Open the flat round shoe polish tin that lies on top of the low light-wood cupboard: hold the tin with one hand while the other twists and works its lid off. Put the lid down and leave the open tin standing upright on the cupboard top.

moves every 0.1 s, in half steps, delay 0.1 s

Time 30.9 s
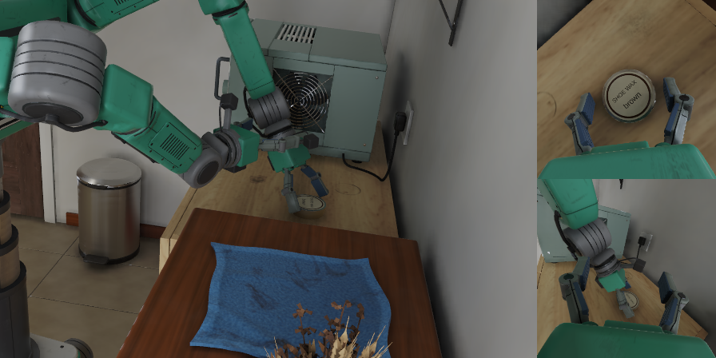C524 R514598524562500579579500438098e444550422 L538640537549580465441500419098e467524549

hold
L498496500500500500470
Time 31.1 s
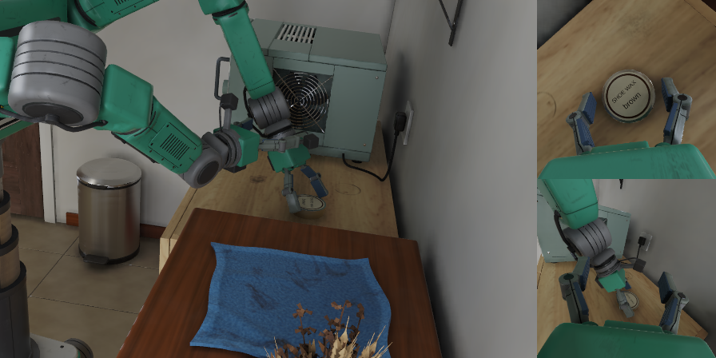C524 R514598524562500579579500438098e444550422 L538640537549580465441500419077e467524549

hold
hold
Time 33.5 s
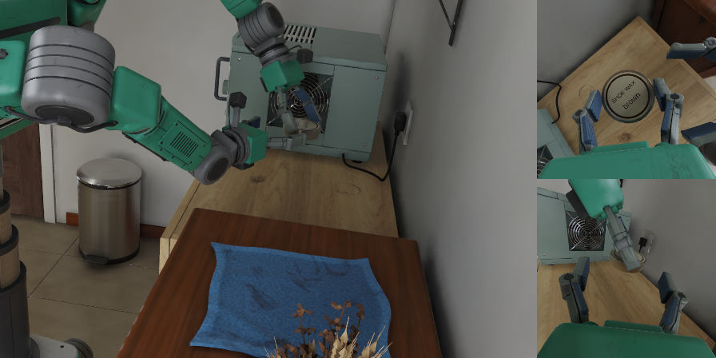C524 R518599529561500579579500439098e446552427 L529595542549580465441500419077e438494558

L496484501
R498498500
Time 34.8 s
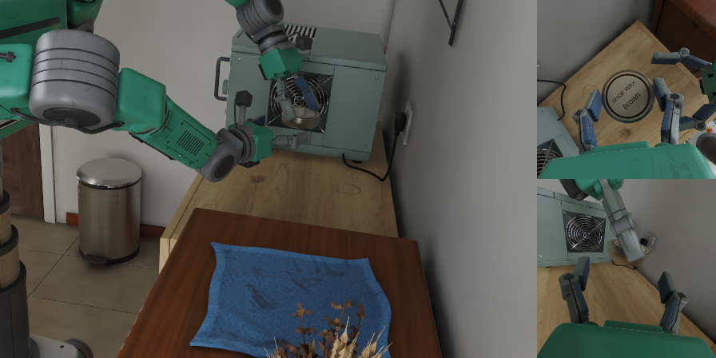C524 R521599534562500579579500438098e447553430 L529592543549580465441500419077e437493557

R529494544
R526496537500500500500
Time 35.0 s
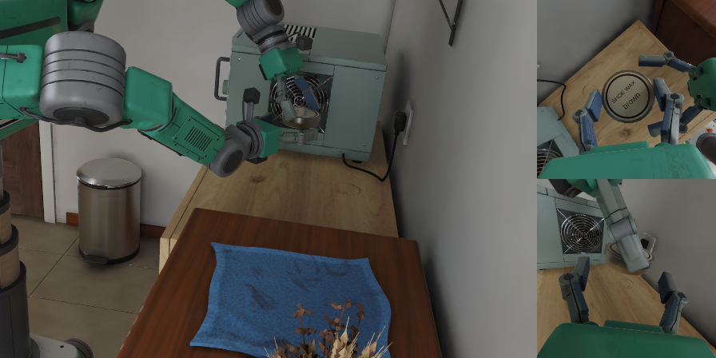C524 R525599540562500578578499438098e448556438 L529592543549580465441500419077e437493557

R520496526
R512496514
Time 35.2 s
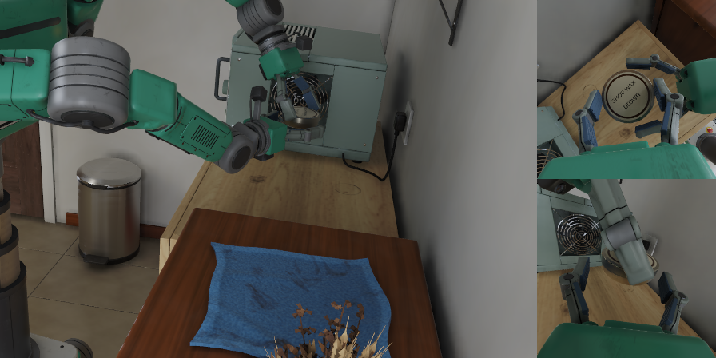C524 R528599542562500579579499438098e448557440 L529592543549580465441500419077e437493557

R503496507
hold
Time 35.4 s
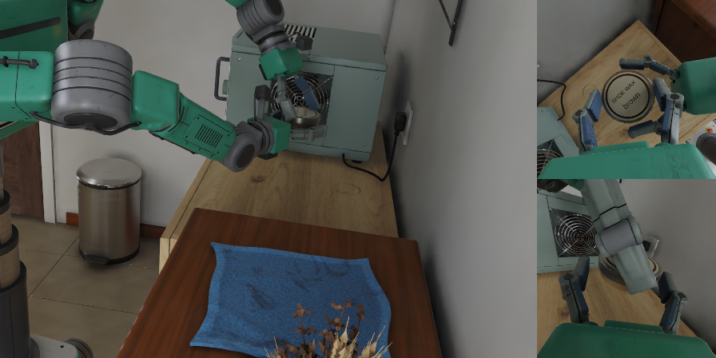C524 R529599544562500578578499438098e449559442 L529592543549580465441500419077e437493557

hold
R496498497500500500460
R496496497500500500460
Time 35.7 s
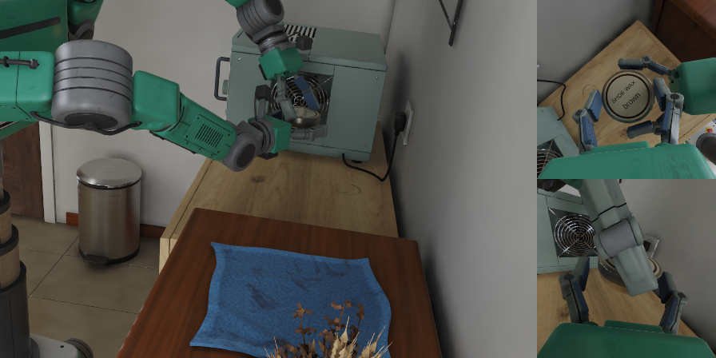C524 R529599544562501578578499438098e449559442 L529592543549580465441500419077e437493557

R496496497500500500460
hold
R496496499500500500460
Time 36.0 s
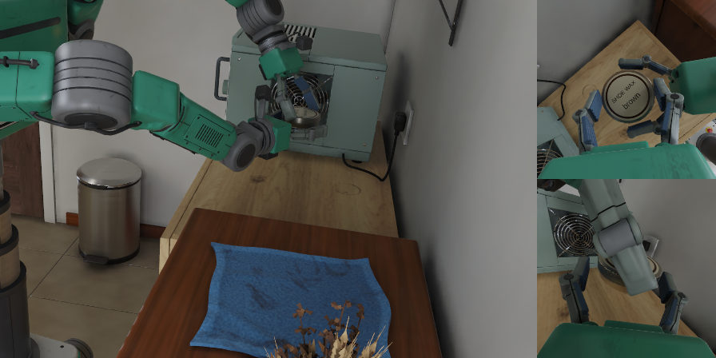C524 R529599544562501578578499438089e449558442 L529592543549580465441500419077e437493557

R496496499500500500476
hold
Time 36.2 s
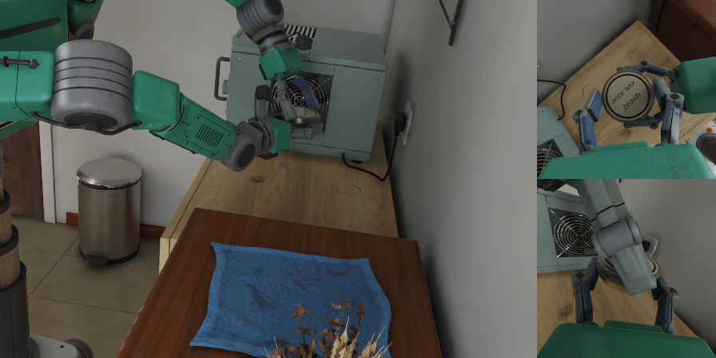C524 R529599544562501578578499438071e449558442 L529592543549580465441500419077e437493557

hold
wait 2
L496496497500512498500
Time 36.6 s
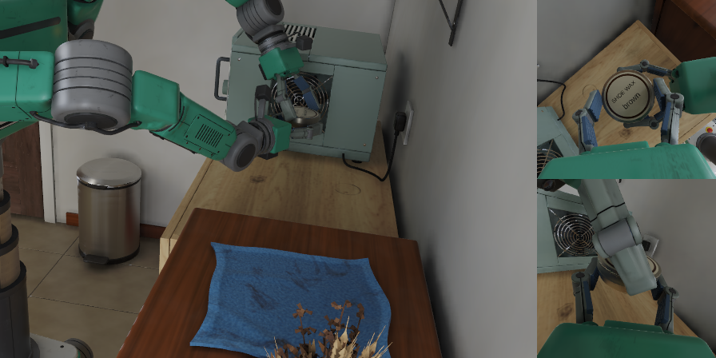C524 R529599544562501578578499438071e449558442 L529592543549580465441500419077e437493557

L496496497500524498500
L496496499500536500500
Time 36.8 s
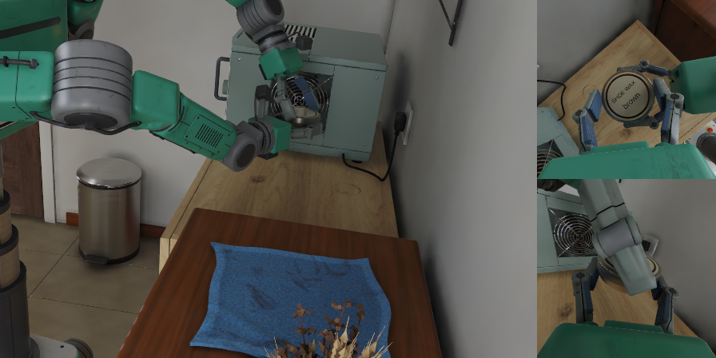C524 R529599544563501578578499437071e448558443 L529592543548580463438500421077e438493560

L496496499502542500500
L496498499502544500500
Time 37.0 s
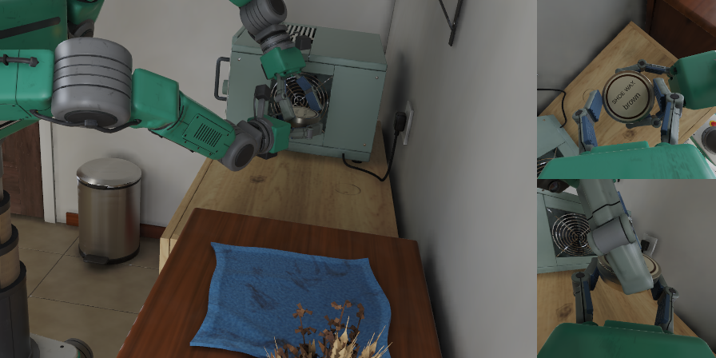C524 R529599544564501577577499436071e448558443 L529592543543580457429500429076e441494563

L494496497500544500500
L494496497500544500500
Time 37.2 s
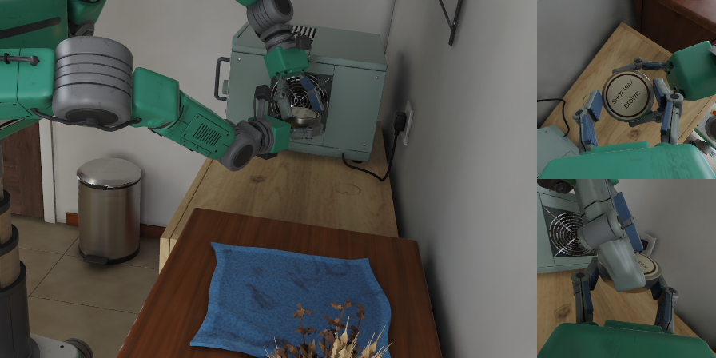C524 R529599544564501576576499436071e448558443 L529592543537580453421500439075e443495566

L492496497500538500500
L493496495500520500500
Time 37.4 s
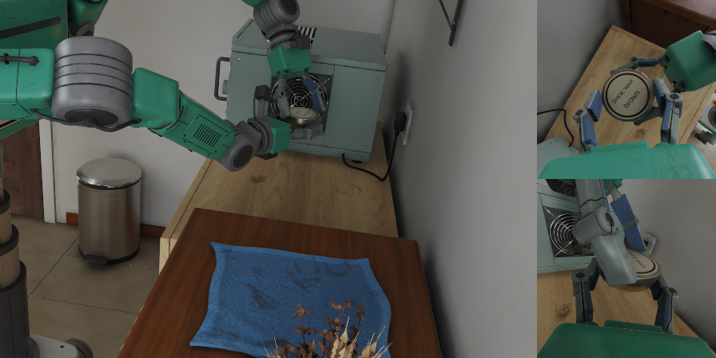C524 R529599544565501576576499435071e448558443 L529592543530580448414500450075e446496569

L495494495500498500500
L495494493500480500500e490500476
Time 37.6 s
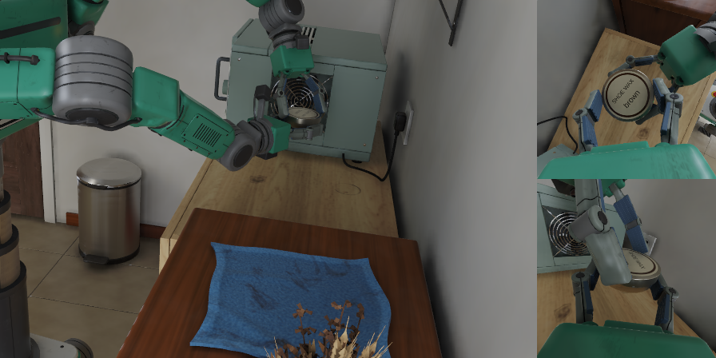C524 R529599544564501577577499436071e448558442 L529593543528580447412500453075e445495569

L497494495500468500500
L499496496500460500500
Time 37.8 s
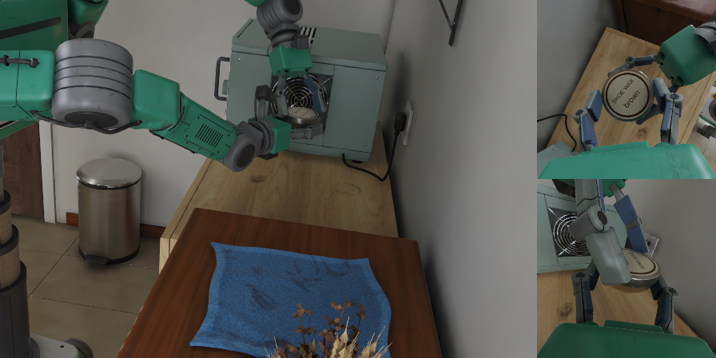C524 R529599544561501579579499439071e449559441 L528592543532580449415500447075e443495566

L500496498498454500500
L502492498498452500500
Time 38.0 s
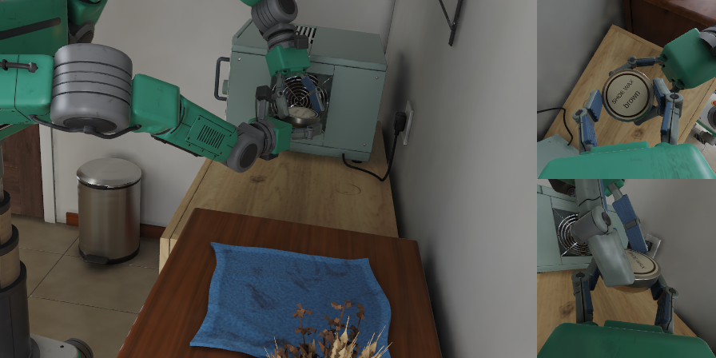C524 R529599544559501580580500441071e449559441 L528592543536580452419500441076e442494565

L502488500500456500500
L502480500500464500500
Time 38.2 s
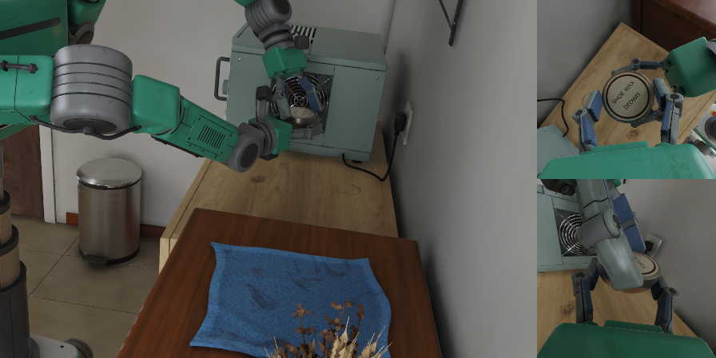C524 R528599544559501581581500441071e449560441 L528592543542580458429500429076e439493561

L500472500500472500500
L500466500
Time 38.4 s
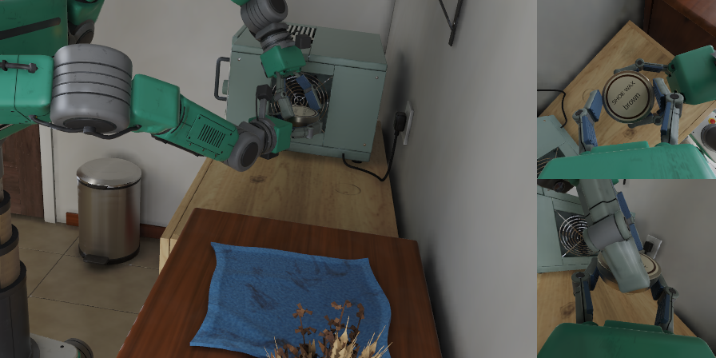C524 R528598544559500581581499441071e449559441 L528591543545580462435500424076e437493558

L500462500
L496466499
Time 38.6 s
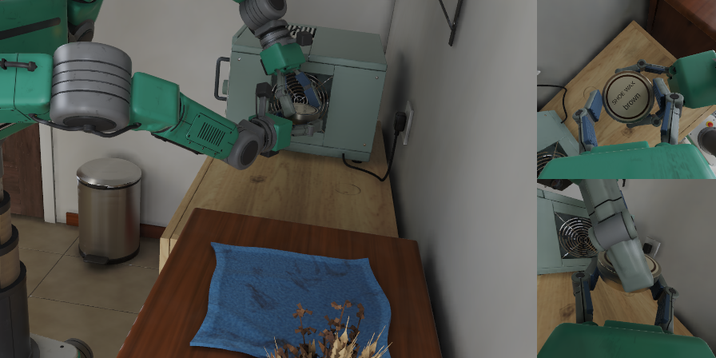C524 R529599544561501579579499439071e449559442 L529588543548580464440500420076e434493556

L496476499500498498500
L498484500
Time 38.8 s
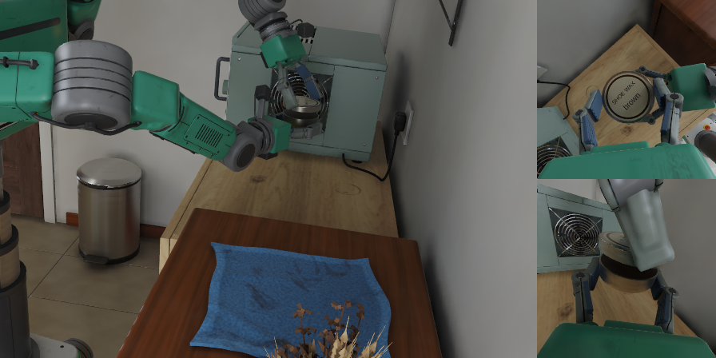C524 R529599544562501578578499438071e449559442 L529586543548580464441500420076e433492555

hold
hold
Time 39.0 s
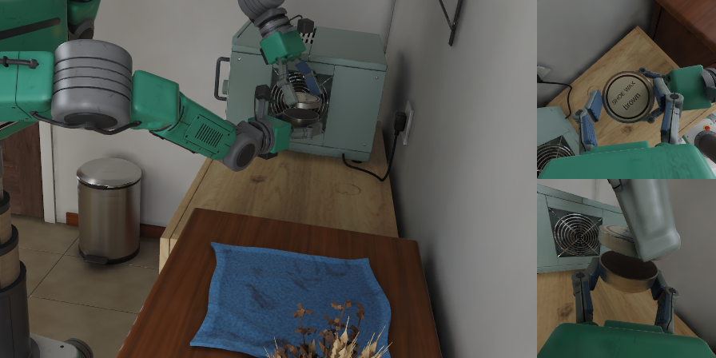C524 R529599544562501578578499438071e449558442 L529584543549580465441500419076e432492555

hold
L516500523
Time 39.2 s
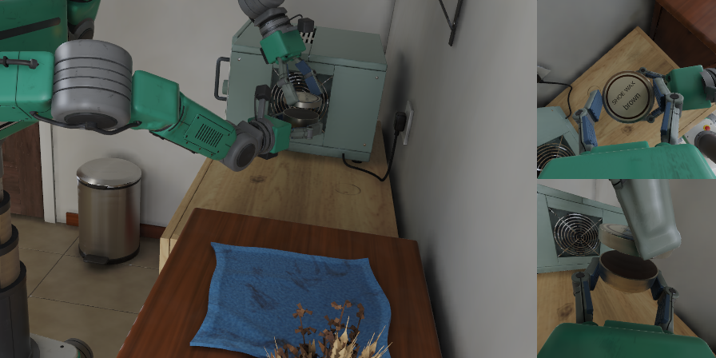C524 R529599544562501578578499438071e449558442 L529584543549580465441500419076e432492555

L536504551500498502500
L552508574
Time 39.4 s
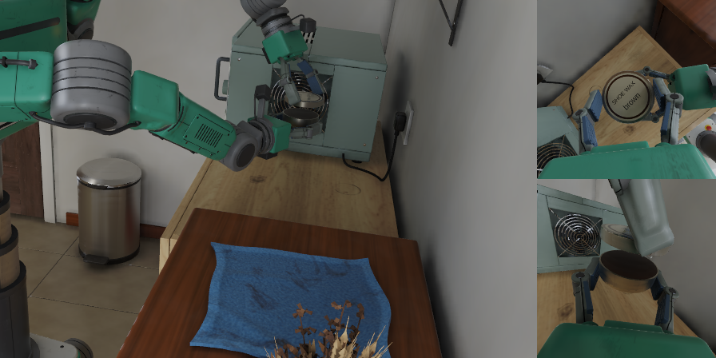C524 R529599544562501578578499438071e448558442 L532584547548580465441500419076e436493558

L557512581502500502500e567528536
L552520578e567532536
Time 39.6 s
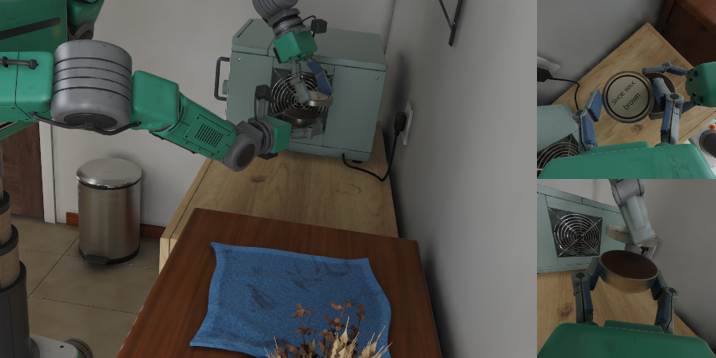C524 R529599544562501578578499438071e449558442 L539586556547581465441499419076e442495562

L544536564
L527562541
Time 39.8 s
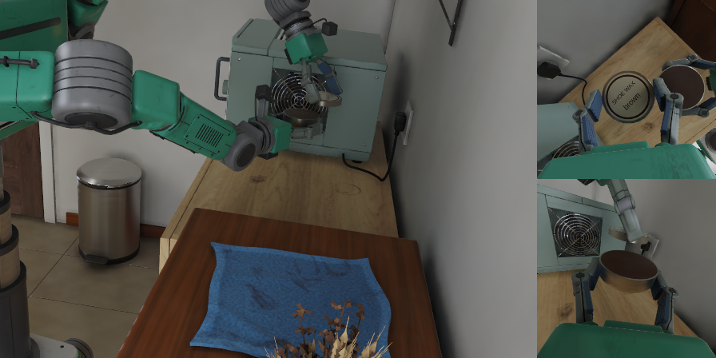C524 R529599544562501578578499438071e449558442 L544590563547581465441499419076e448498566

L514586523
L505600509
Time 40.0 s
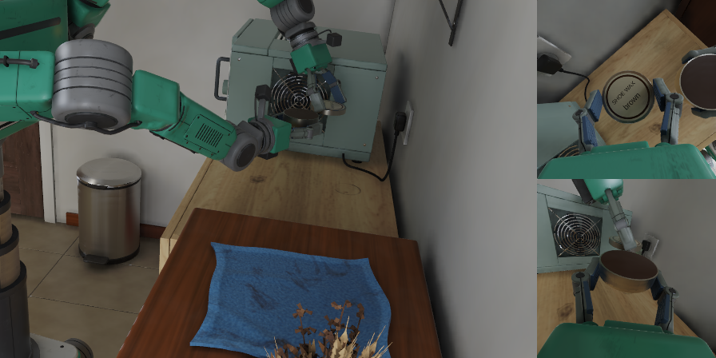C524 R529599544562501578578499438071e449558442 L546599566547581465441500419076e454502571

L501604506
L501604504e560558541
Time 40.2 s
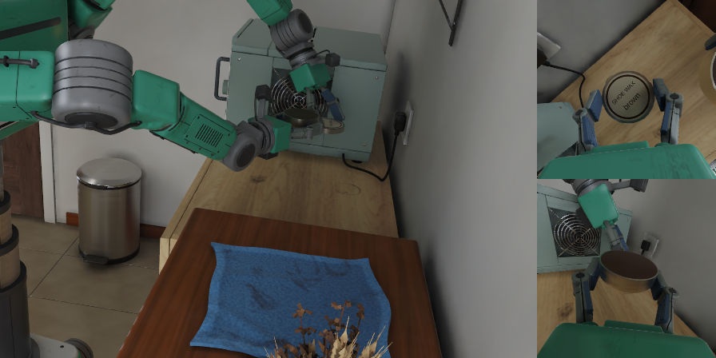C524 R529599544562501578578499438071e449558442 L546610567547581465441500419076e460506576

L501604504e560564541
L501600504502500500500e557568546
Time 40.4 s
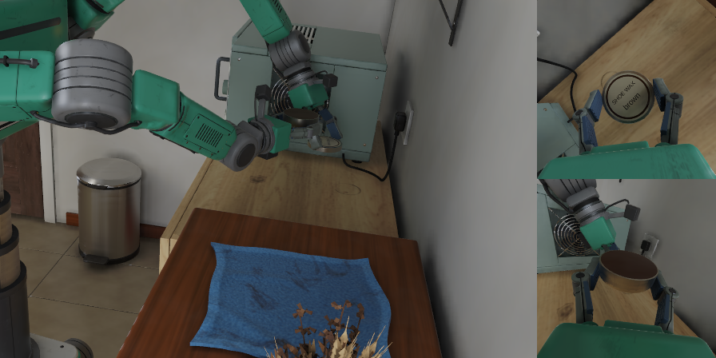C524 R529599544562501578578499438071e448558442 L547621567547581465441500419076e465512580

L499594504e552570550
L498580502e542564538
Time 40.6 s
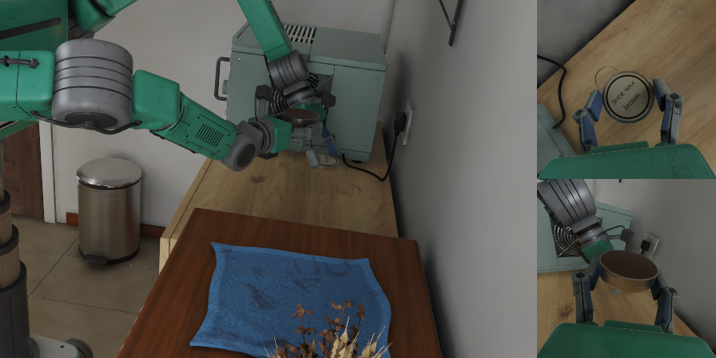C524 R529599544562501578578499438071e448558442 L547632568547582466441500419076e470518586

L496564499e534556526
L496540499e522540512
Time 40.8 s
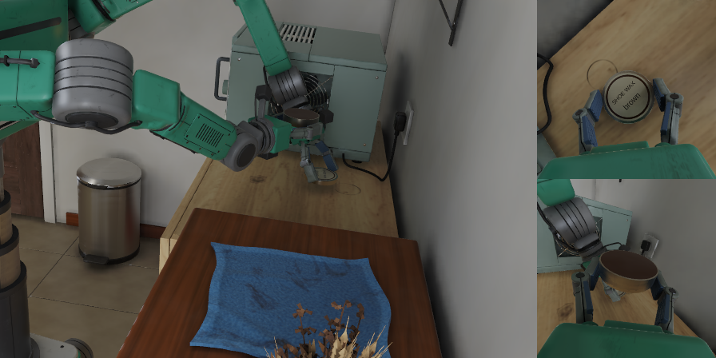C524 R529599544562501578578499438071e448558442 L547639568547581466441500419076e474524589

L494522499e515526505
hold
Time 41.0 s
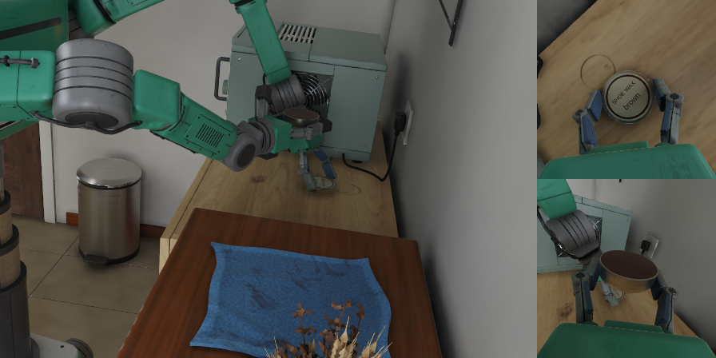C524 R529599544562501578578499438071e448558442 L547642568547581466441500419076e475526590

hold
L496498497
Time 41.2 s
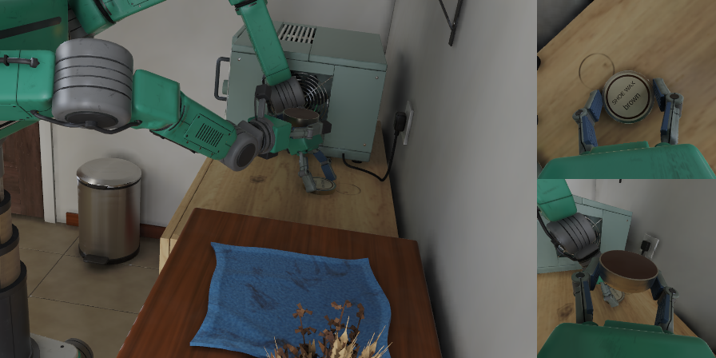C524 R529599544562501578578499438071e449558442 L547642568547581466441500419076e475526590

hold
L496498497500500500520
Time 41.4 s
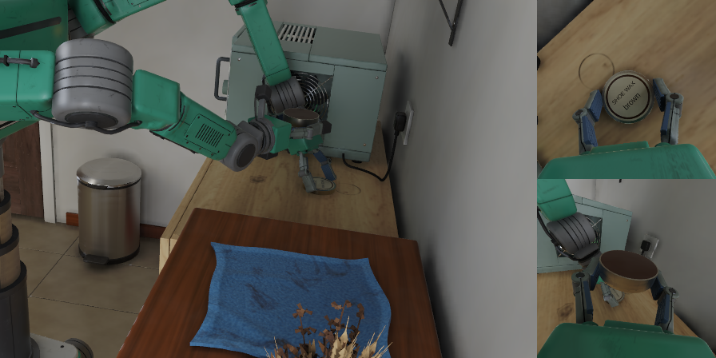C524 R529599544562501578578499438071e449558442 L547642568547581466441500419076e475526590

hold
hold
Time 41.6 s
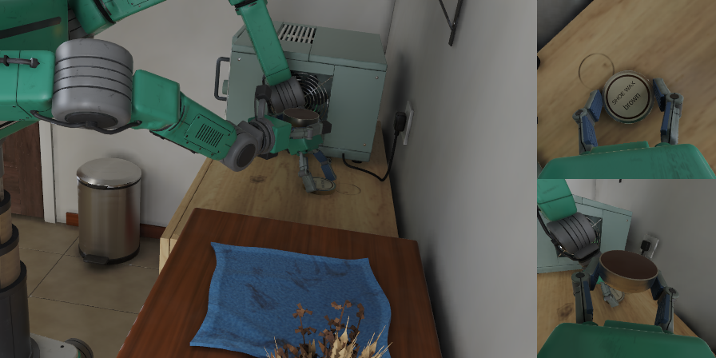C524 R529599544562501578578499438071e449558442 L547642568547581466441500419076e475526590

hold
hold
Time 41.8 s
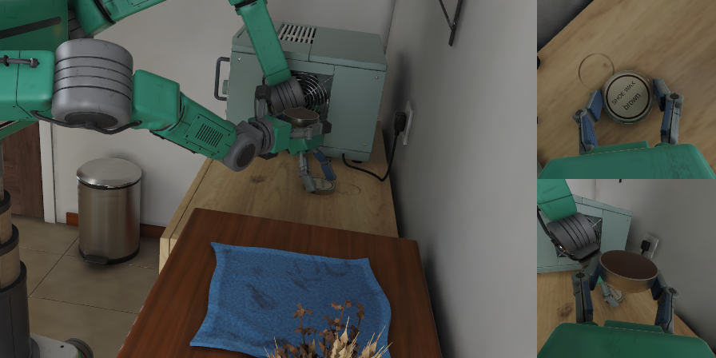C524 R529599544562501578578499438071e449558442 L547642568547581466441500419087e475526590

hold
L496492499
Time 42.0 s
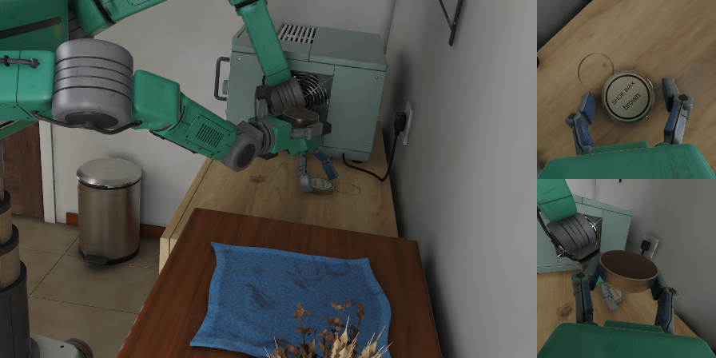C524 R529599544562501578578499438071e449558442 L547643568547582466441500419096e475526590

L496468499
L496438497
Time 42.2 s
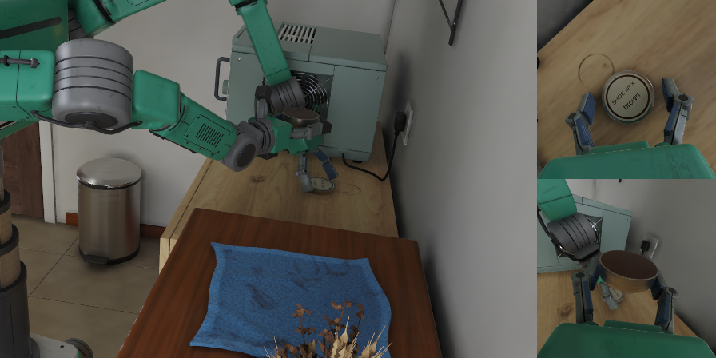C524 R529599544562501578578499438071e448558442 L547641568547581466441500419096e474525590

L495410495
L495396495500500498500e459440452
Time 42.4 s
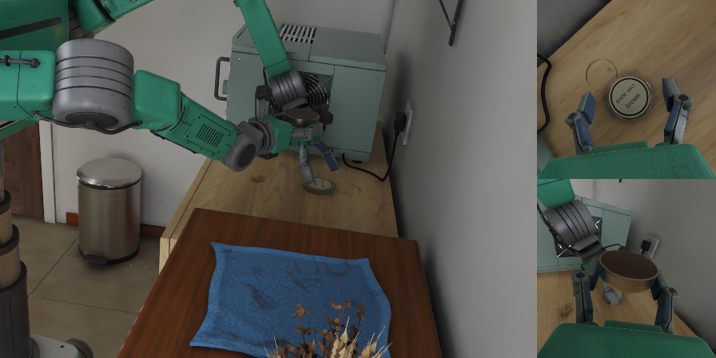C524 R529599544562501578578499438071e449558442 L547632568547581466441500419096e470519588

L495386495498498498500e455440444
L493384495
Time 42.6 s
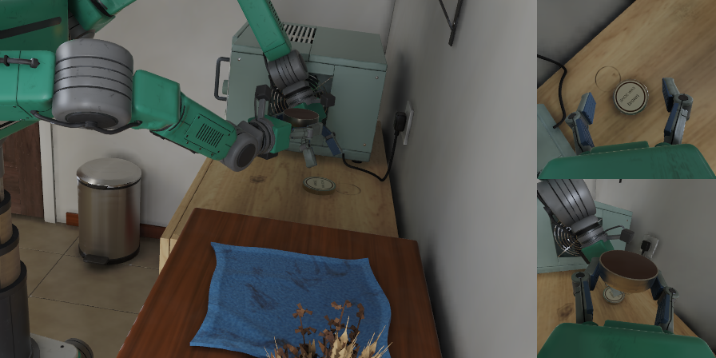C524 R529599544562501578578499438071e449558442 L547621567548581465442500419096e465511582

L495384493
L495384493
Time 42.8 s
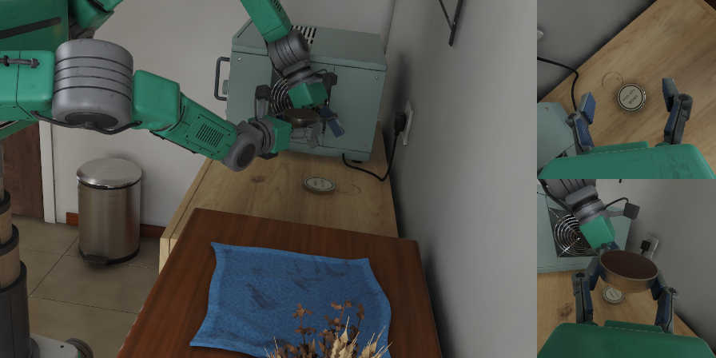C524 R529599544562501578578499438071e449558442 L546609567548580465442500419096e459505577

L495386493498500500500
L490392488
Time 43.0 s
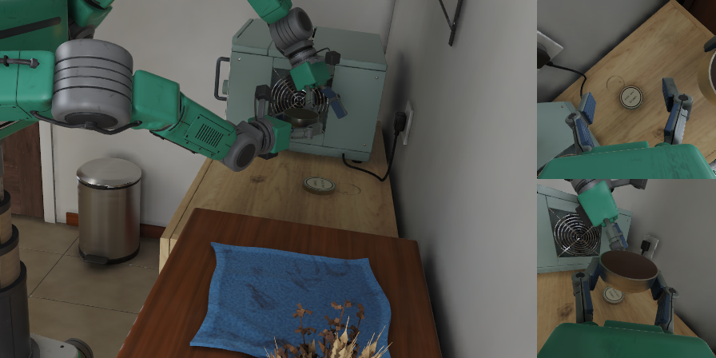C524 R529599544562501578578499438071e449558442 L546598566548580465442499419096e453501572

L474416471
L458442448e454476451
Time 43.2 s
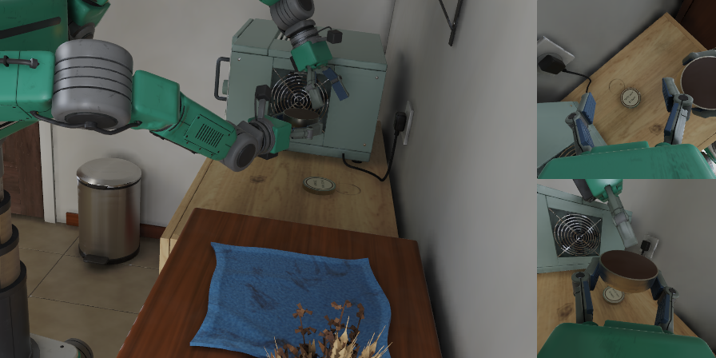C524 R529599544562501578578499438071e449558442 L544588564548580465442499419096e448497569

L444470425e450480447
L436486414500500498500e450484449
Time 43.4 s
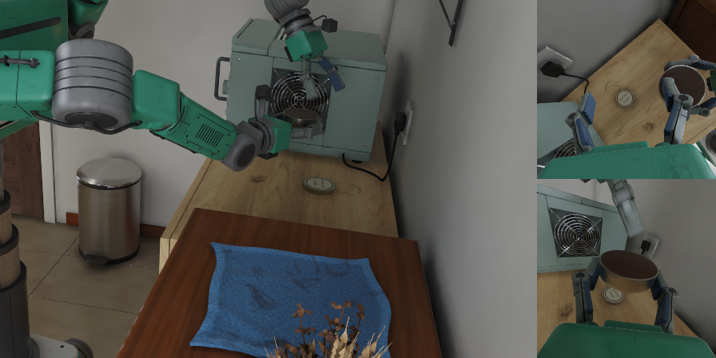C524 R529599544562501578578499438071e449558442 L539585557548580465442499419096e442494563

L441504421
L452516435
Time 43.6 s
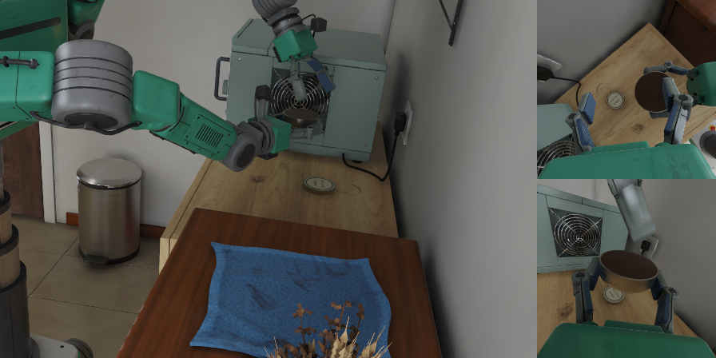C524 R529599544562501578578499438071e449558442 L534585550549580465442500419096e438493560

L473532459
L487542480
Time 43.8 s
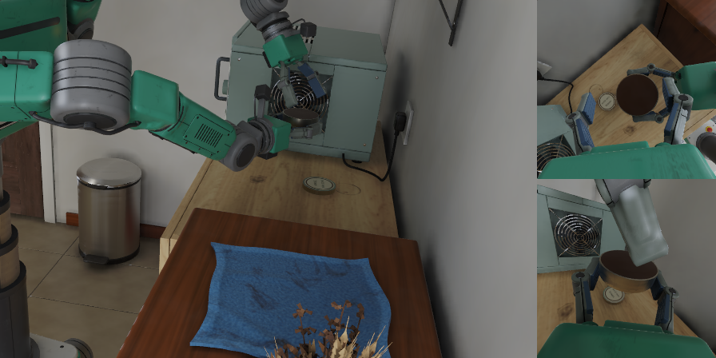C524 R529599544562501578578499438071e449558442 L529588544549580465442500418096e435492557

L495536493
L498520498
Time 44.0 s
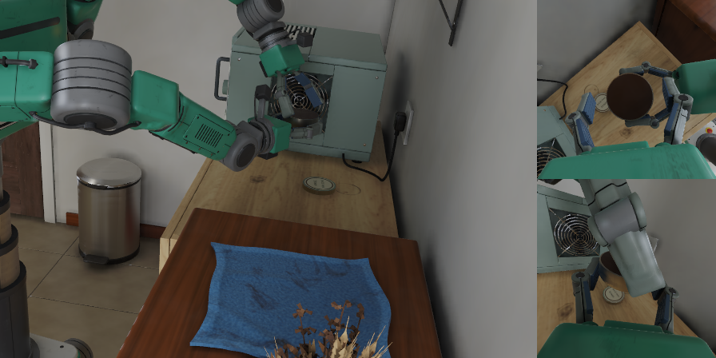C524 R529599544562501578578499438071e449558442 L529593543549580465442500419096e438493559

hold
L496498499
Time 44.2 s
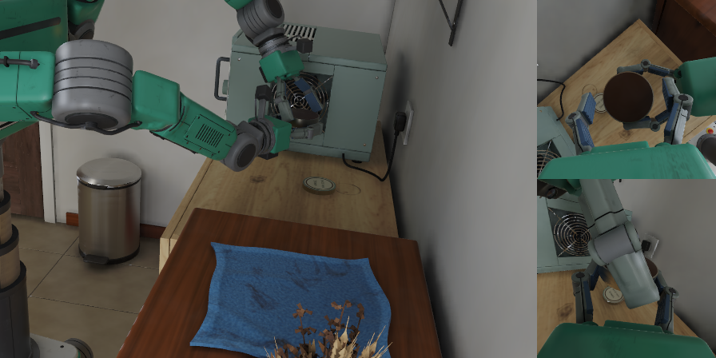C524 R529599544562501578578499438071e449558442 L529594543549580465442499419096e439493560

hold
L496496497500500500460
L498496498500500500460
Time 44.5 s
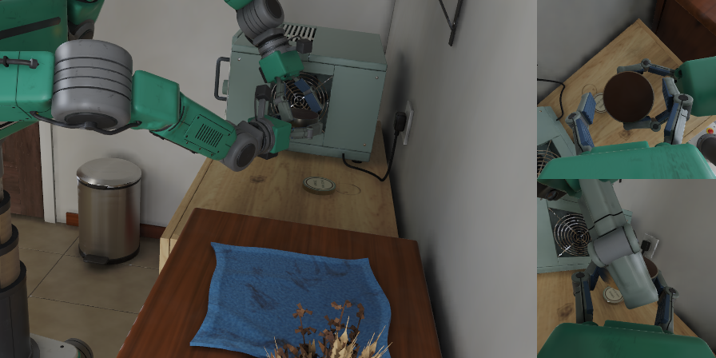C524 R529599544562501578578499438071e449558442 L529594543549580465442499419096e438493560

L498496498500500500460
hold
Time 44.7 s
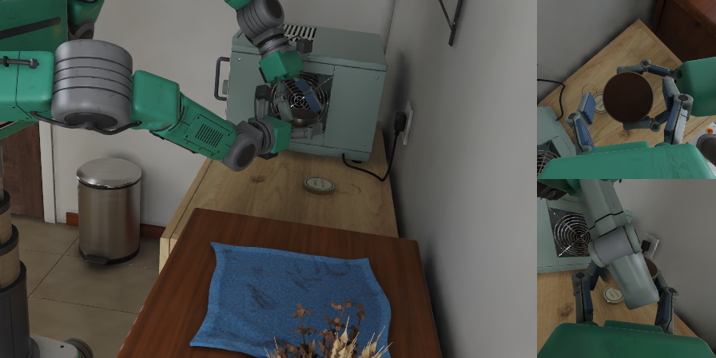C524 R529599544562501578578499438071e449558442 L529594543549580465442499419091e439493560

L496498499500500500474
hold
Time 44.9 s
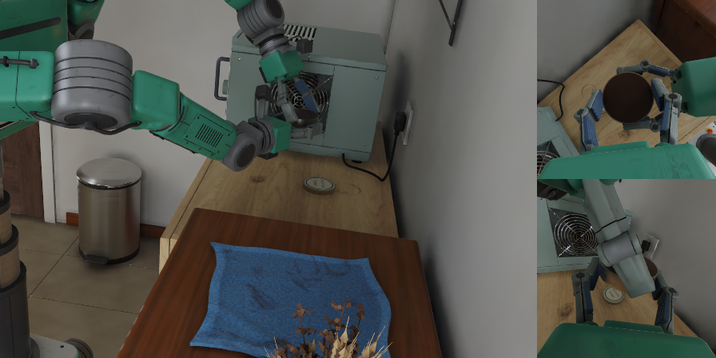C524 R529599544562501578578499438071e449559442 L529594543549580464442499419071e439493560

hold
hold
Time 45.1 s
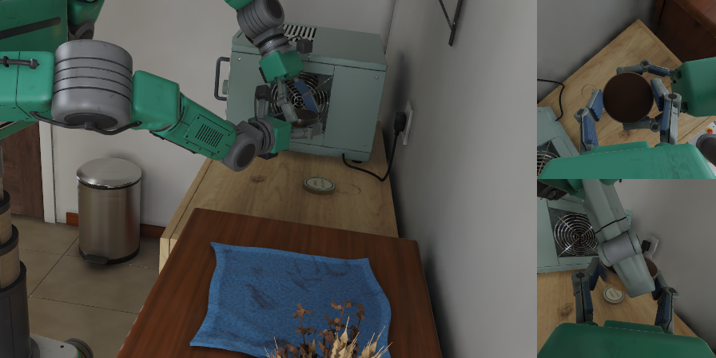C524 R529599544562501578579499438071e449559442 L529594543549580464442499419071e439493560

R496496497500500498527
hold
hold
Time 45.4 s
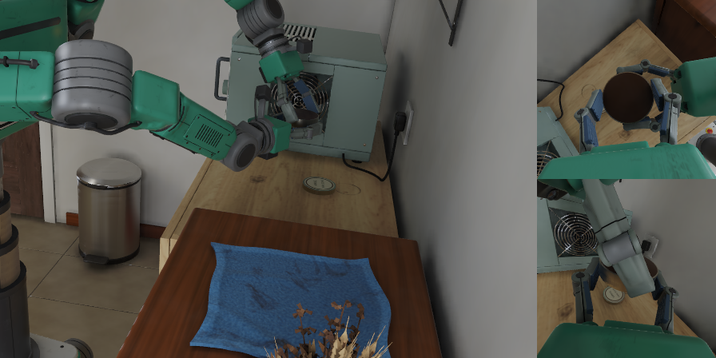C524 R529599544562501579579499438071e449559442 L529594543549580464442499419071e439493561

hold
hold
